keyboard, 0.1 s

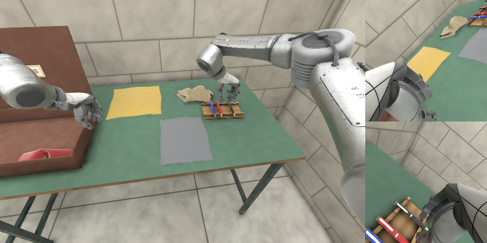R 207 448 639, 2 100 0, 98 -2 20, 24, tips 15 30 134, 25 70 135, 6 70 136, -11 43 72. L -318 398 416, 0 100 0, -21 0 -98, 25, tips 15 -30 135, 25 -71 135, 7 -71 135, -11 -72 131. Base. Camera 1373, 0 69 73, 100 0 0

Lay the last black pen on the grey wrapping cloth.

R> d10 f11 w4 e2 L> x1
